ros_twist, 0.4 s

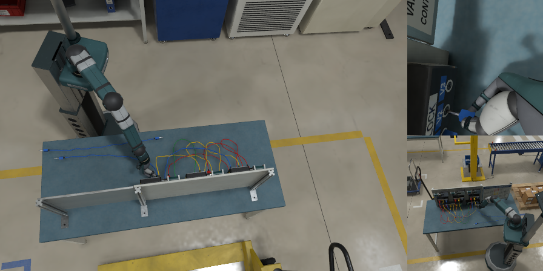R 578 -443 951, 85 -38 -36, -43 -11 -90, 3, tips 17 33 124, 16 56 126, 6 45 63. Base. Camera 747 -864 2802, 3 38 -92, 98 19 11

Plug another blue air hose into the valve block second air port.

twist: {linear: {x: 0.003, y: -0.005, z: -0.001}, angular: {x: 0.00, y: 0.00, z: 0.00}}
gripper: {position: 0.000}
thumb: {thumb_x: 0.000, thumb_y: 0.000, thumb_z: 0.000}
index: {index_x: 0.000, index_y: 0.000, index_z: 0.000}
middle: {middle_x: 0.000, middle_y: 0.000, middle_z: 0.000}
cmd_vel: {linear: {x: 0.000, y: 0.000}, angular: {z: 0.000}}
